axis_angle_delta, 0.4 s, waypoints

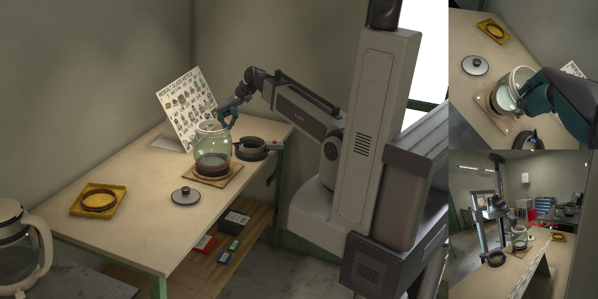R 627 -101 232, -6 -4 -100, 86 51 -7, 0, tips 15 42 121, 24 59 122, 6 54 123, -8 28 64, -17 31 57. Base. Camera -489 1177 1041, 58 -66 -47, -74 -67 3

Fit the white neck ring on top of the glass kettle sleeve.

position: 0.4 0.1 -1.6; rotation: 0.30 -0.95 0.00 4.2; thumb: 0.0 1.3 -0.6; index: -0.1 -0.5 -0.1; middle: -0.1 -1.0 -0.5; ring: 0.0 0.0 0.0; little: 0.1 0.0 0.0
